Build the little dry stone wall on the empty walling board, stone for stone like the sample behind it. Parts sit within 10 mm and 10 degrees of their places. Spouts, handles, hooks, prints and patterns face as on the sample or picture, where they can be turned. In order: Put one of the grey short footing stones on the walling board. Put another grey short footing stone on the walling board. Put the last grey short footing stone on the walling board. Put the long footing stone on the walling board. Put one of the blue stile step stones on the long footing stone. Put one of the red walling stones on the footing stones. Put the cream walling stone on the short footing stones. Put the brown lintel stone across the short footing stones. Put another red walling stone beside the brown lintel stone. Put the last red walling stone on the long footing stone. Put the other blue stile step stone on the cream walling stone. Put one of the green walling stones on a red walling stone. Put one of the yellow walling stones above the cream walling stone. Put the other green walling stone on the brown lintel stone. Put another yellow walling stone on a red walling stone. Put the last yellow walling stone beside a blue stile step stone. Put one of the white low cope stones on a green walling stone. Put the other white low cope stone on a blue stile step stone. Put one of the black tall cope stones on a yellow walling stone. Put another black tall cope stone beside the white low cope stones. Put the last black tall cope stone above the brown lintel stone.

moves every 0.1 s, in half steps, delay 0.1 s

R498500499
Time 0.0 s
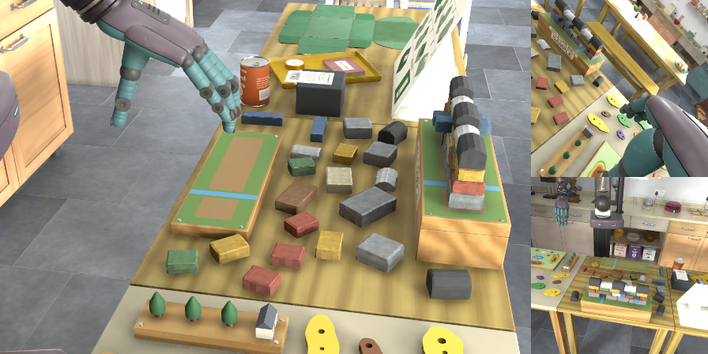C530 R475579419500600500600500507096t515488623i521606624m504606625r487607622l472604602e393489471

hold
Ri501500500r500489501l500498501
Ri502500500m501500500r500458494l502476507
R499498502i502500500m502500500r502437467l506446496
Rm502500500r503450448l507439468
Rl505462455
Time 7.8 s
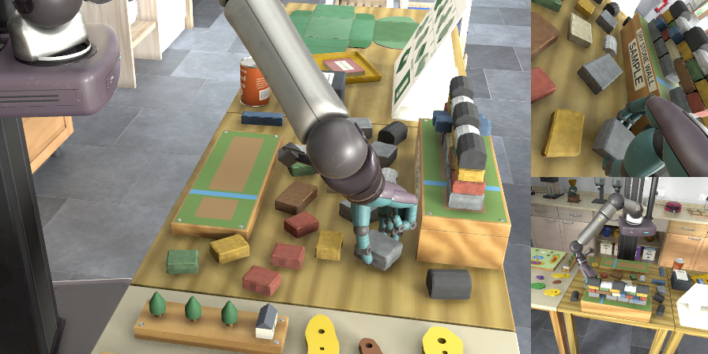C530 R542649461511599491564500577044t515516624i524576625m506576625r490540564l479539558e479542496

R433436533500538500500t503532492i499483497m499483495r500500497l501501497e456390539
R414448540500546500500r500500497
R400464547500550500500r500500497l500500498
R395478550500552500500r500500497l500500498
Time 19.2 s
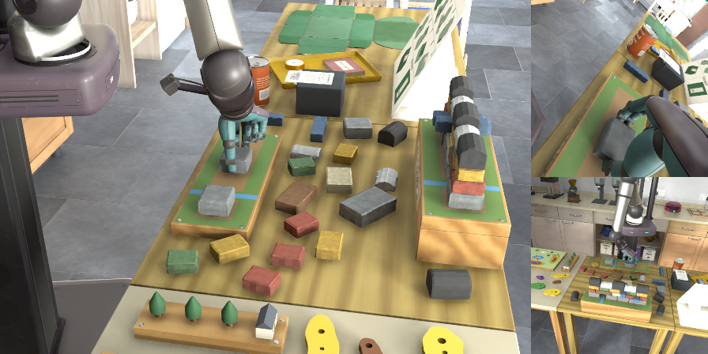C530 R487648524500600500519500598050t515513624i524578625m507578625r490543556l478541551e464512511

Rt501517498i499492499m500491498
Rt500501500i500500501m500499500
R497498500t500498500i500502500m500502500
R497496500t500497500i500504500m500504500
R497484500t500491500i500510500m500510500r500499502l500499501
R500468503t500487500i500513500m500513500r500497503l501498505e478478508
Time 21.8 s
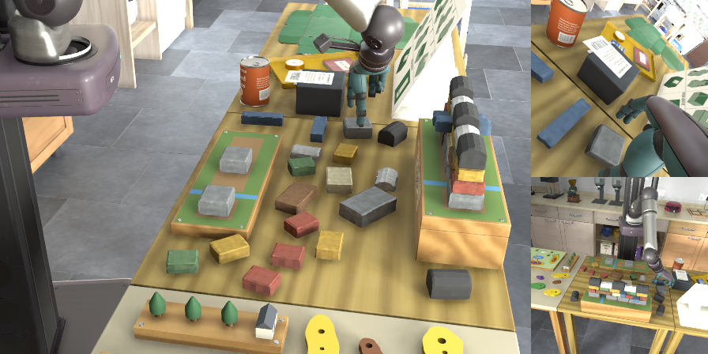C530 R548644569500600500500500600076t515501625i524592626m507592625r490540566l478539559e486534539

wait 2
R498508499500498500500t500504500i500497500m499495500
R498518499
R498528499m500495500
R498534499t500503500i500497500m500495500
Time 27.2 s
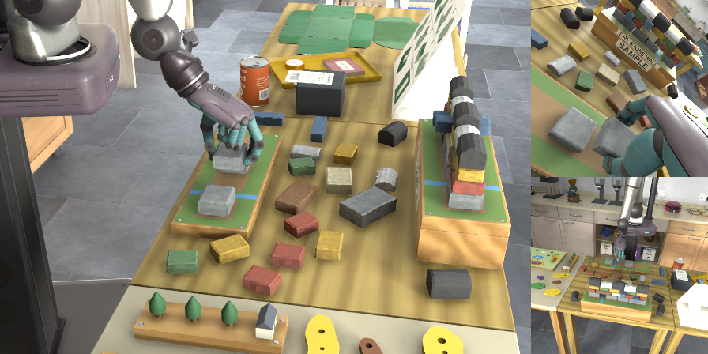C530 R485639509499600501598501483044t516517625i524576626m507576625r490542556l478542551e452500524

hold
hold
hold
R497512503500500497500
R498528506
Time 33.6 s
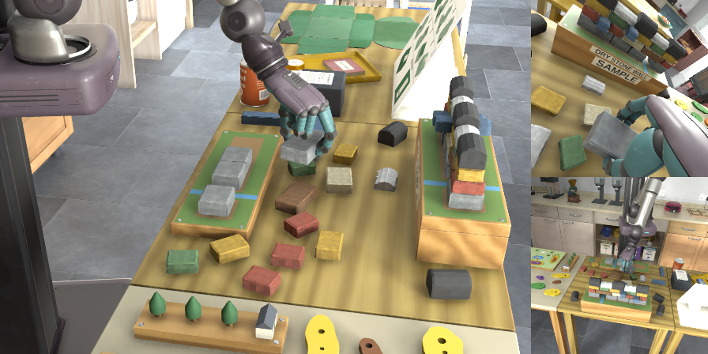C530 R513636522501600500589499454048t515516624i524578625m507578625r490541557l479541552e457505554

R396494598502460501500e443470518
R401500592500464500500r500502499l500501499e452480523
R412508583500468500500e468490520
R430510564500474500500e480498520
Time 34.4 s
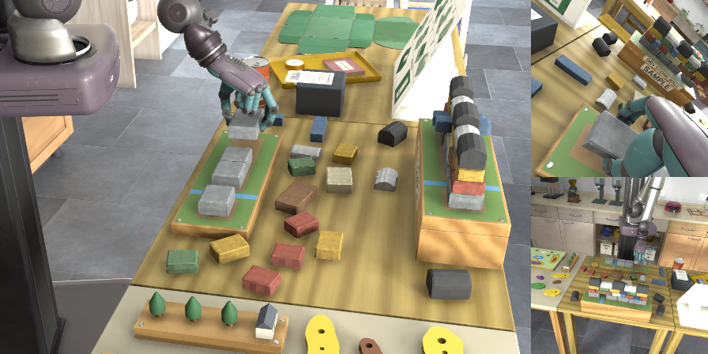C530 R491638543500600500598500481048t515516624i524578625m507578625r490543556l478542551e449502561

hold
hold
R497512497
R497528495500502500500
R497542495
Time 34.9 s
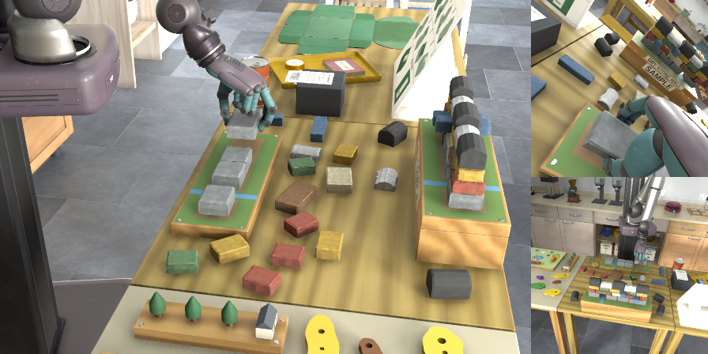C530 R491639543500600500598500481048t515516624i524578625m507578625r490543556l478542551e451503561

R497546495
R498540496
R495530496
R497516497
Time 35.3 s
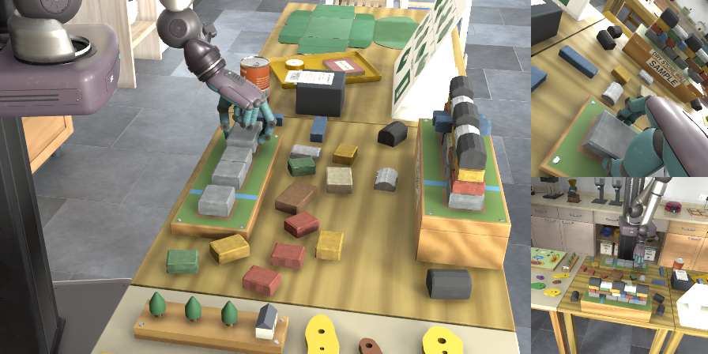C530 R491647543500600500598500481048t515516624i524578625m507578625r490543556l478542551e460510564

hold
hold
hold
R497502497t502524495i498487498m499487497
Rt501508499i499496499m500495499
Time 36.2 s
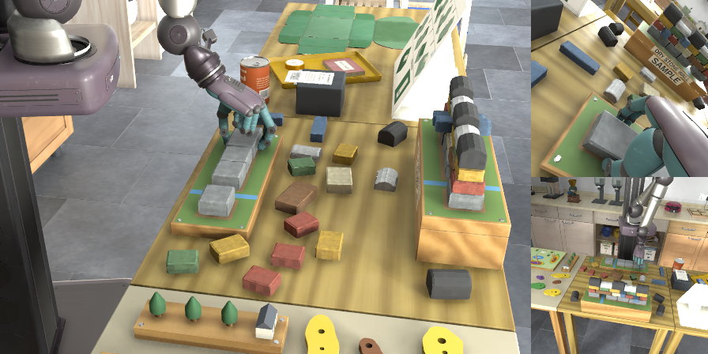C530 R491648543500600500598500481053t515513624i524581625m507581625r490543556l478542551e460510564

R500462506500488500500t500493500i499505500m500506500r500499504l501497504
R501460514500478500500t500497500m500502500r500498507l500499504
R505464522500466500500l500499503
R505470531500458500500t500501500r500500503
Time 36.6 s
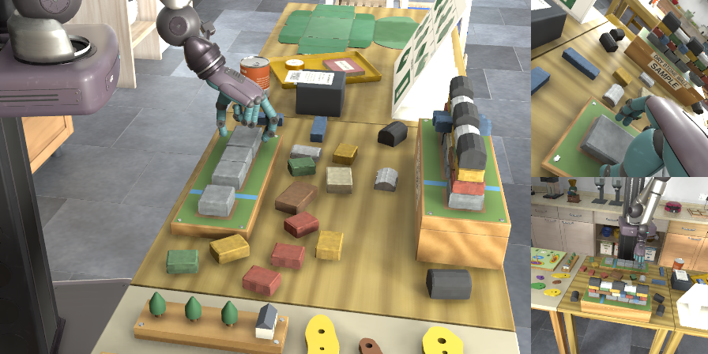C530 R491642544500600500599500487066t515506624i524587625m507587625r490541562l478540555e454504560

R507478535501452498500r500500502l500500502
R507484538501450498500r500500502l500500502
R508488541501450498500r500500502
R508490543500450500500l501500502
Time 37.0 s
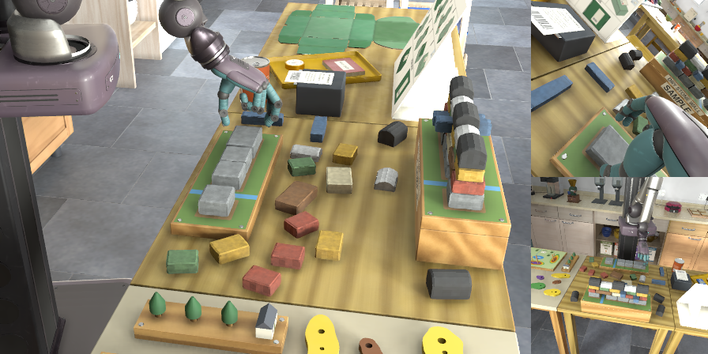C530 R492639550500600500599500513065t515507624i523587625m507587625r490540565l478539557e452501553

R508494543500450500500r500500501
R508498543500450500500
R506500542502450501500l500500501
R508502543502450501500
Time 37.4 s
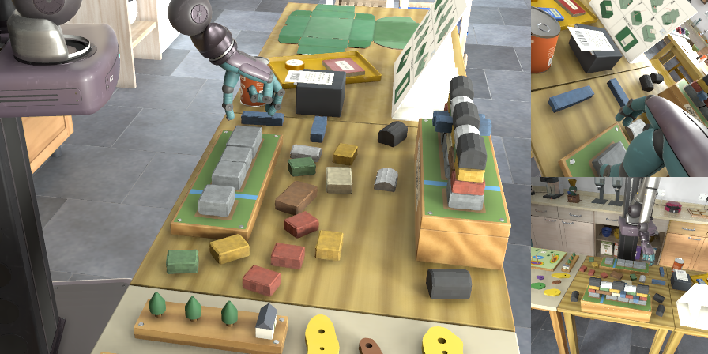C530 R494638557500600499592500540065t515507624i523587625m507587625r490540566l479539559e453501549

R508502543502450501500
R509504542501450498500
R508506541501450498500e523512485
R506508542501450498500
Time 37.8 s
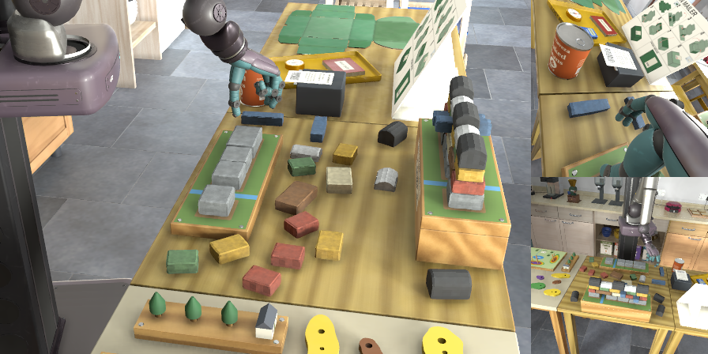C530 R495639564500600500577500564065t515507624i523587625m507587625r490540566l479539560e456502545

R506508542500448500500
R506510542500450500500
R508510541500450500500
R508512541502450501500
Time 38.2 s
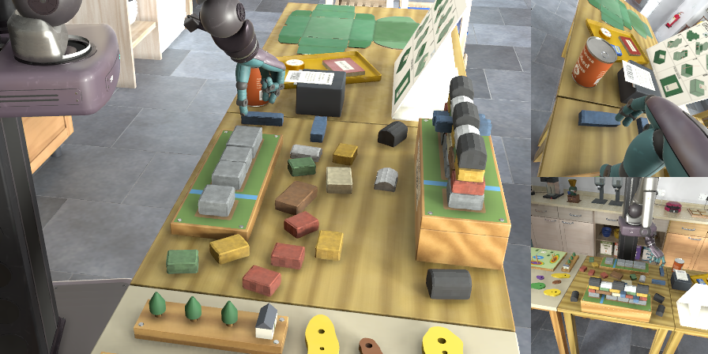C530 R497640571500600500556500583065t515507624i523587625m507587625r490540566l479539560e460505544

R508514541502450501500
R506516539502450501500
R506516534500454500500
R504516529500460500500
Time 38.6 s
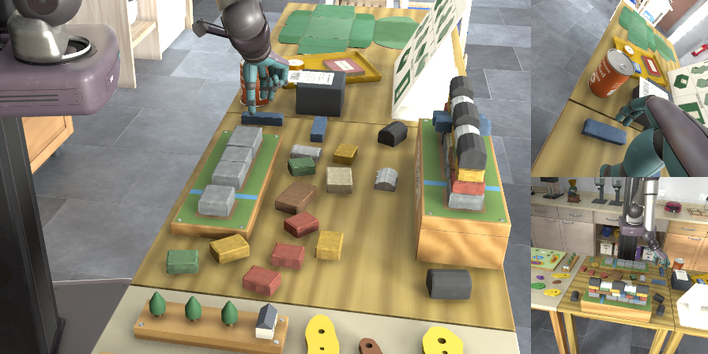C530 R498643578500600500531500595065t515507624i523587625m507587625r490540566l479539560e465509545

R503514524500470500500
R502514520500480500500
R502508513
R500504506
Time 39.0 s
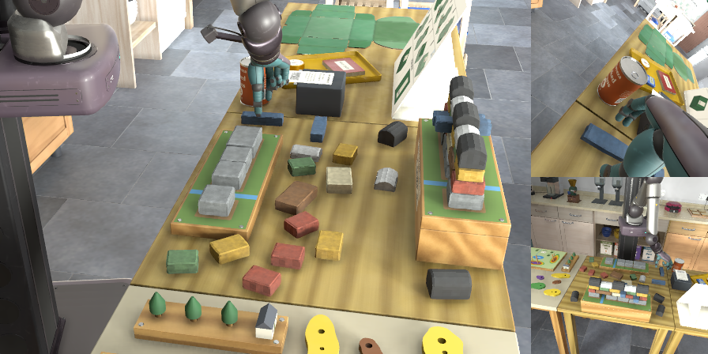C530 R499646582500600500515500599065t515507624i523587625m507587625r490540566l479539560e468512547

R499500502501498498500
hold
hold
hold
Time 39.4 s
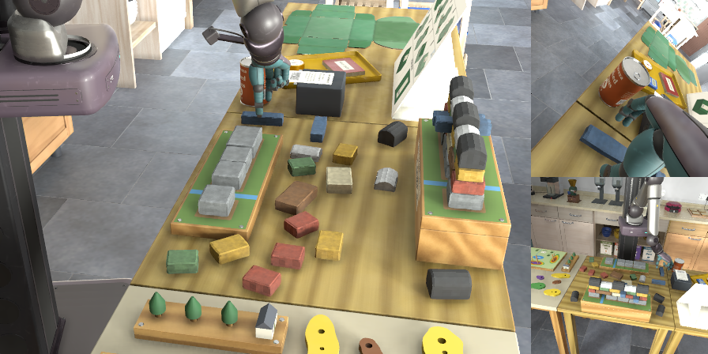C530 R499646582500600500514500599065t515507624i523587625m507587625r490540566l479539560e468512547

hold
R500506497t500512500i500488500m500488500
R500512497
R500522497t500501500i500498500m500497500
R500526497t500508499i500497500m499497499r500500499l500500499
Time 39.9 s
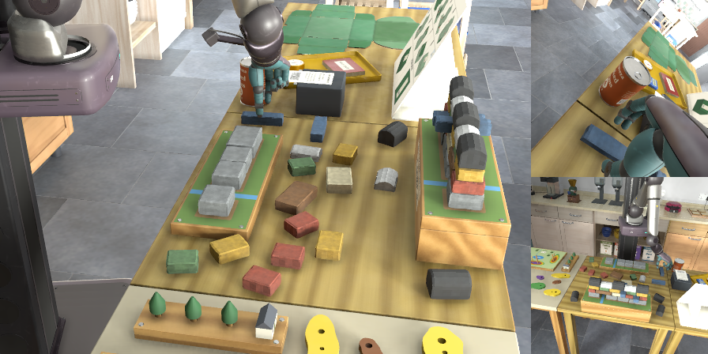C530 R499647582500600500514500599045t515516625i523577625m507577625r490540566l479539560e469513547

R498528499t500503500m500498500r500499500l501500500
R498526499m500496500r500499500
R498522499t501507499i500495499m500495499r500500499
R500516497t501518496i499491498m500491497r500500497l500500498
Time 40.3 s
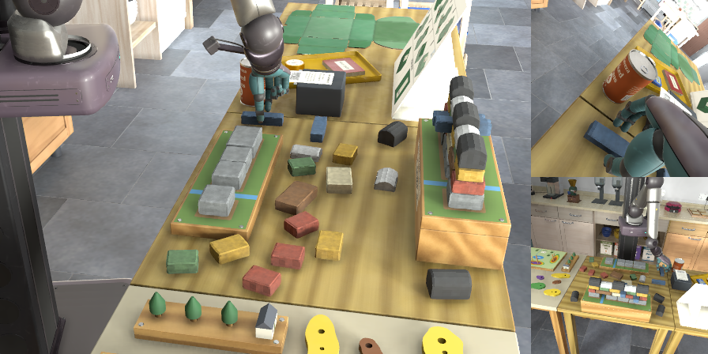C530 R499652582500600500514500599041t515519624i523575625m506575625r490540566l479539559e473517547

Rt500499500i500501500m500501500r500501500l499500500
Ri500504501r500500501l500500501
R498500499t499488502i501505501m500505502
Rt500495501
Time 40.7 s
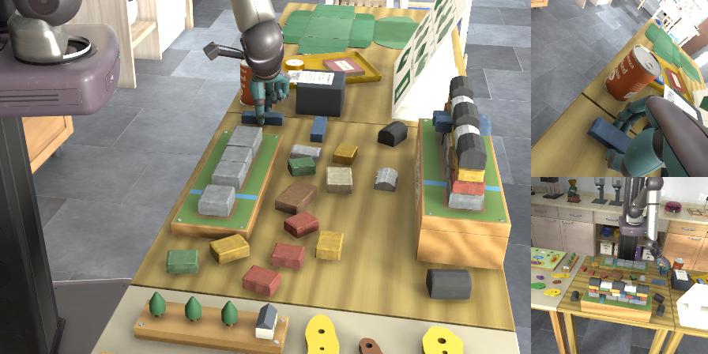C530 R499653582500600500514500599037t515521624i523574625m506574625r490540566l479539559e474518547

Rt500499500
hold
Rt500514500i500488500m500488500
R498500499t500512500
R498502499t500512500i500488500m500487500
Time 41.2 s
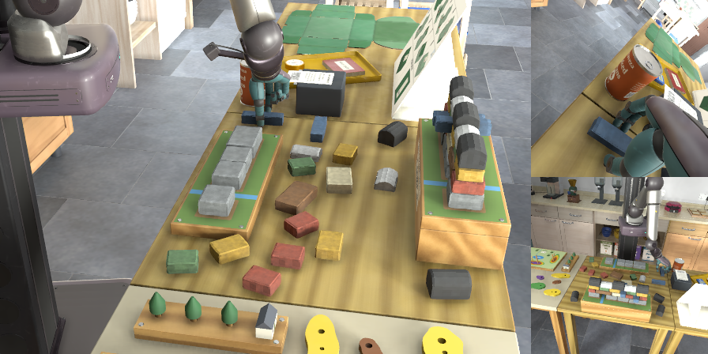C530 R499653582500600500514500599028t515525625i524569626m507569626r490540566l479539560e474518547

Rt500503499i499499499m500499499
Rt501514496i499495498m499495497r500501498l500500498
Rt503526490i498490496m499490494r500500497
Rt504530488i498486496m499486494r500500497l501500497
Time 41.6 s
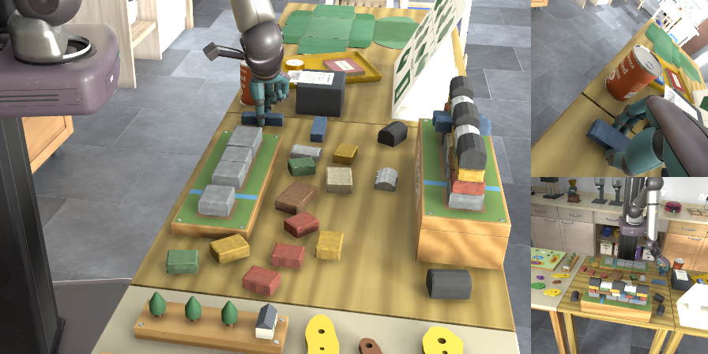C530 R499654582500600500514500599022t515529624i524566625m506565625r490540565l479539559e474518547

Ri498486495r500500497
R498496499t503529488i498484495m499485494r500500497l501500498
R498488499r500500497l500500498
R497474495r500500497l500500498
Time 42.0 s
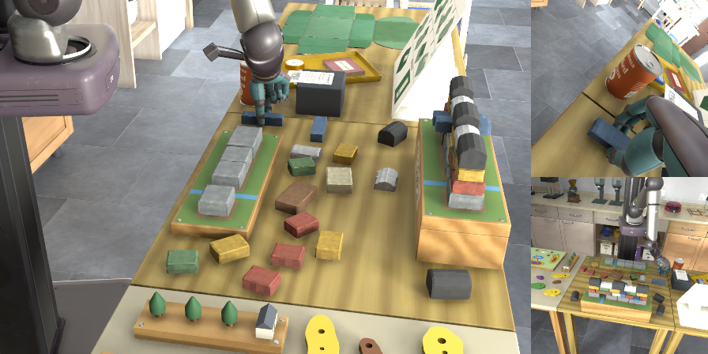C530 R499654582500600500514500599020t515530624i524565625m506565625r490540561l479539556e474518547

R492460478
R488450456500502500500r500501497l500501498
R482442428
R478440408500504500500
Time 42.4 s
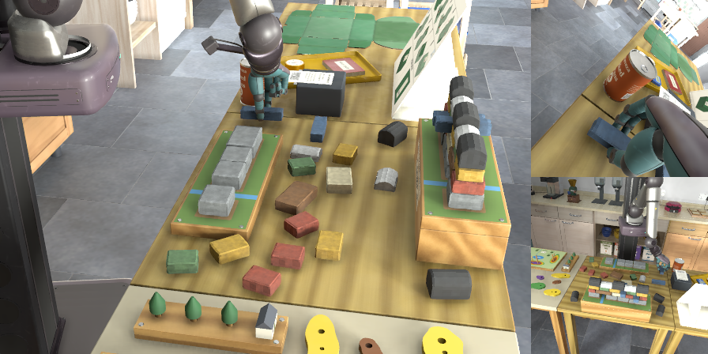C530 R498648578500600500514500599020t515530624i524565625m505565625r491541558l479540553e469512545

R475442393r499501499l500501498
R475448387500504500500
R473456383502504501500
R473466383500504503500r500501499l500501499
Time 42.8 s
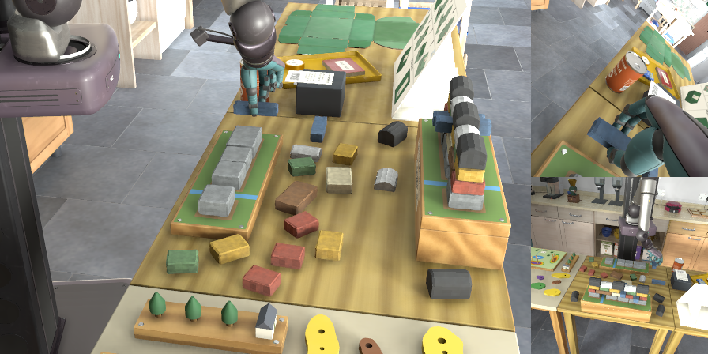C530 R495639562501600500516500599020t515530624i524565625m505565625r490541557l478541551e461505538

R474480392
R476494407499502502500
R481506429
R487510450500502500500
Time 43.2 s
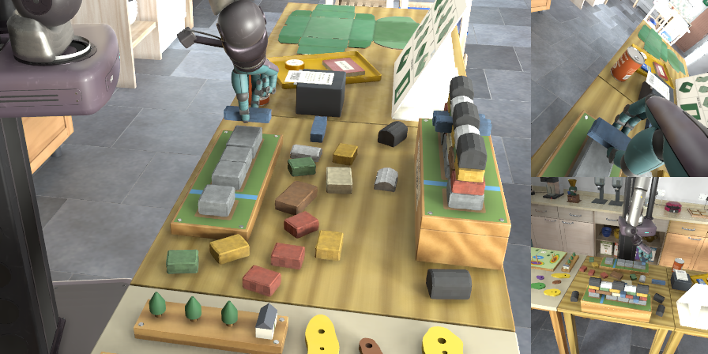C530 R491636545500600500518500598020t515530624i524565625m505565625r490542556l478542551e459504533

R492508472
hold
hold
hold
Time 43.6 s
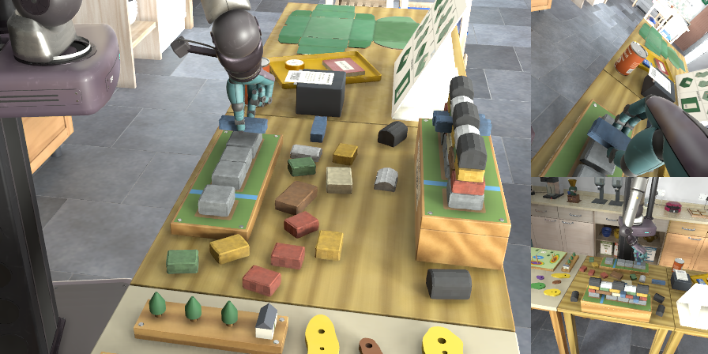C530 R490637540500600501518499598020t515530624i524565625m505565625r490542556l478542551e460505531

hold
R498510499498498499500t502529489m500485494r500501500
R498520499
R498526499
R498522499
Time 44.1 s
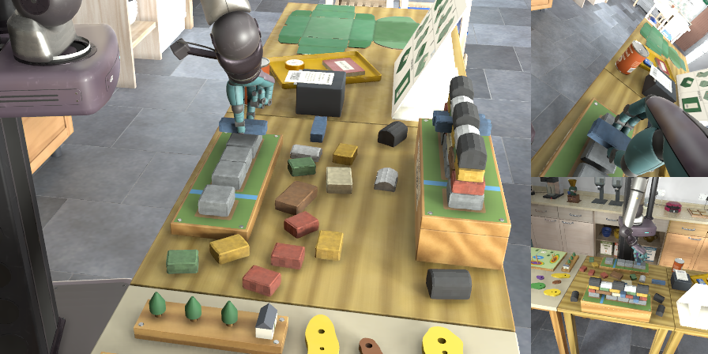C530 R490639540500600500518500598020t514530624i524565625m506565625r490543556l478542551e463507530

R500514500
hold
hold
hold
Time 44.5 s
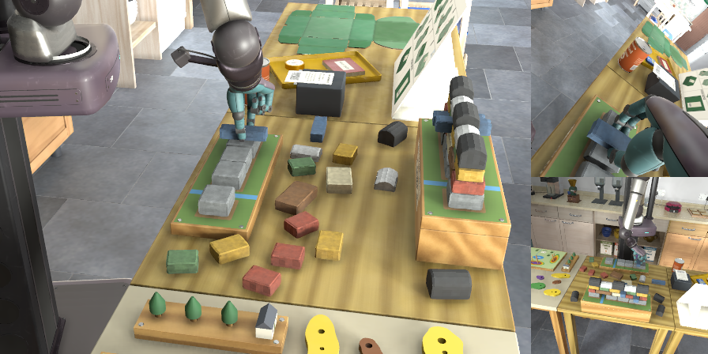C530 R490641540500600500518500598021t514529624i524565625m507565625r490543556l478542551e464508530

Rt502523492i498489496m500489495
R498500499t501508498i499496499m500496499
Rt500499500i500501500m500501500
R498496499t500497500i500503500m499503500
R498484499t500496500i500505500m500505500
R500470494498502499500t501483500i500517500m500516500r500498504l500498503
R509458474498508499500t501476500i500523500m500522500r500499503
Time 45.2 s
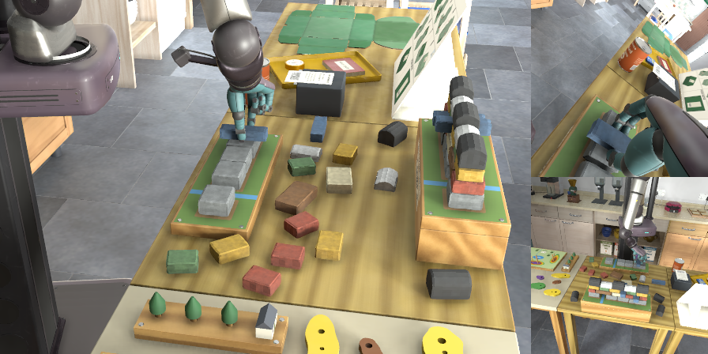C530 R490640540500600500518500598030t514525624i524569625m506570625r490543556l478542551e462507530

R520456446500518500500t501481500i500517500r500498507l501498506
R535466412500532500500t500491500l501500504
R544482386500542500500r500500504l500500502
R551498371500548500500r500500502l500500502
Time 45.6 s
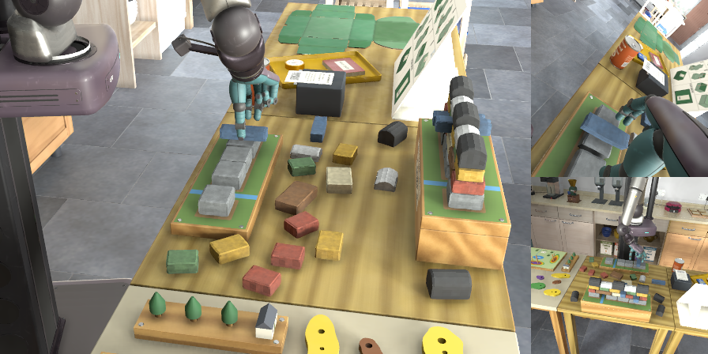C530 R494634531501600499528500596071t515503625i524589625m506590625r490540563l479540557e459505528

R552510364500550500500r500500502
R554520362500550500500
R552526364500550500500l500500501e533544436
R552532364498552499500r500500501
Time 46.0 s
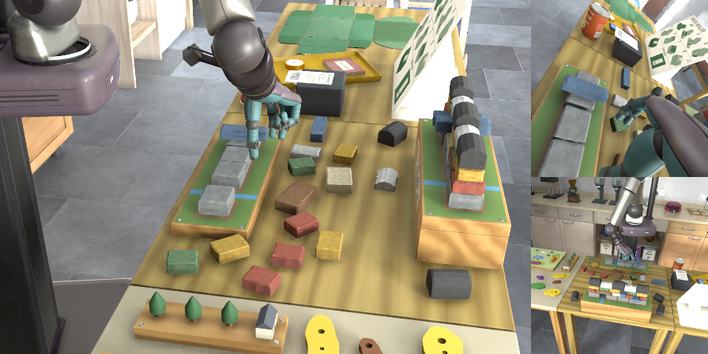C530 R503636510500600500553500585071t515503625i524589625m506590625r490541565l478540558e465510520

R551536368498550499500
R545536381500546497500l501499501
R538536399500538497500
R528530424498528499500
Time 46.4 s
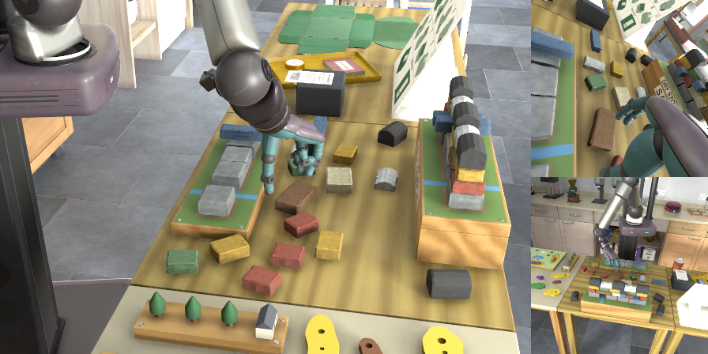C530 R511642489500600500574500567071t515503625i524589625m506590625r490541566l479539559e470518510

R518522447498518499500
R509512471
hold
hold
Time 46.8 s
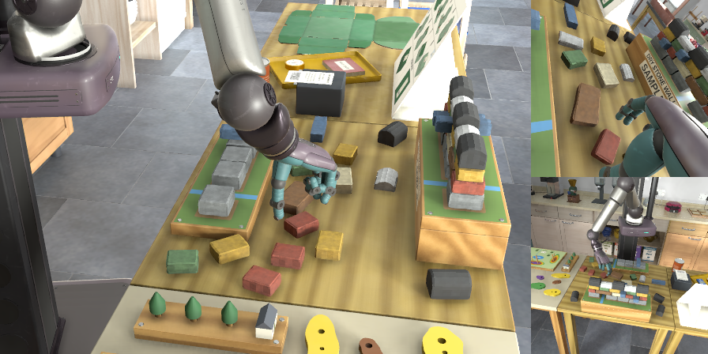C530 R514645481500600500580500559071t515503625i524589625m506590625r490541566l479539560e472522507

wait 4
R500498503
hold
hold
R499512502502502501500t500504500i500495500m500495500
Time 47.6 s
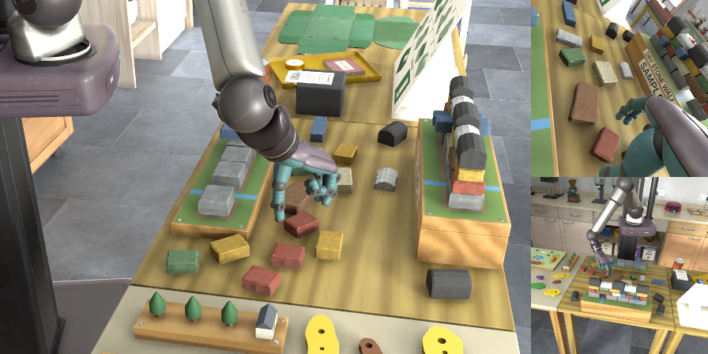C530 R515645481501600499581500559071t515503625i524589625m506590625r490541566l479539560e472522507

R497526503
R497538503i500495500m500495500
R497540503t500503500i500495500m500495500
R499534502t500503500i500495500m500495500
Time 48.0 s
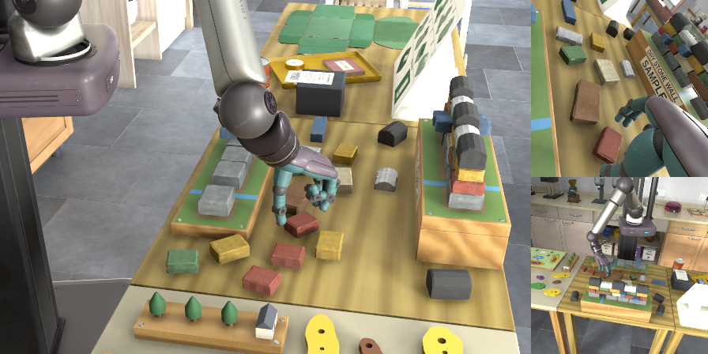C530 R515650481500600500581500559062t515507625i524584625m506585625r490541566l479539560e474525505

R499526502t500503500i500495500m500495500
Rt500503500i500495500m500495500
Rt500504500i500495500m500495500
Rt500504500i500495500m500495500
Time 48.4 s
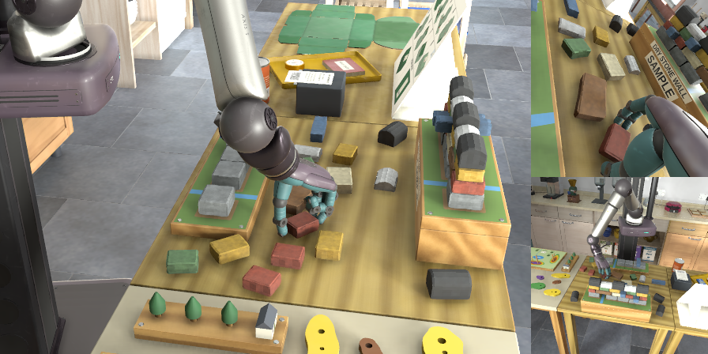C530 R515654481500600500581500559052t515511625i524577625m506578625r490541566l479539560e475528504

Rt500504500i500495500m500495500
Rt500504500i500499500m500495500
Rt500505500i500501500m500495500
R497494500i500497499m500498499
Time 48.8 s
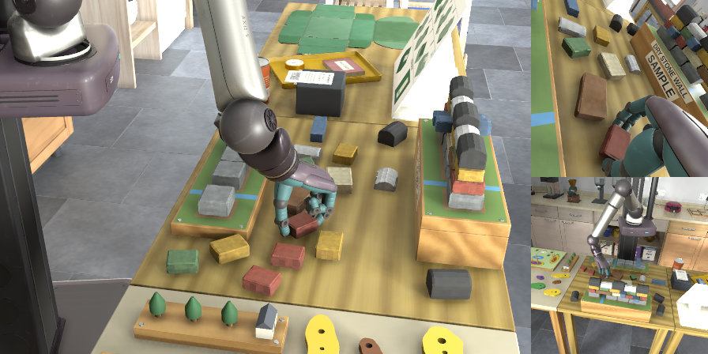C530 R515654481500600500581500559044t515514625i524574625m506573626r490541566l479539560e475528504

R499482502t501517497i499491498m500493497r500500498l500501498
R496462507500504500500t502528493i499485497m500487495r500500497l500500497
R491442516500508500500t503532491i498485497m500485495l501500497
R480432536500518500500t502532491i498483496m500483495r500500497l501500497
